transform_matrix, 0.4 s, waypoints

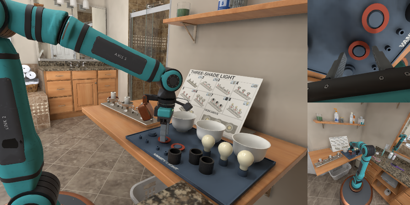R 533 17 838, 0 0 -100, -47 -88 0, 61. Base. Camera 299 -630 1156, 26 93 -26, 96 -26 5
matrix: 0.883 -0.470 -0.004 0.533 -0.470 -0.883 0.001 0.017 -0.004 0.001 -1.000 0.838; gripper: 0.061
base: 0.000 0.000 0.000

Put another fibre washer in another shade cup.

matrix: 0.883 -0.470 -0.003 0.533 -0.470 -0.883 0.002 0.017 -0.003 0.000 -1.000 0.826
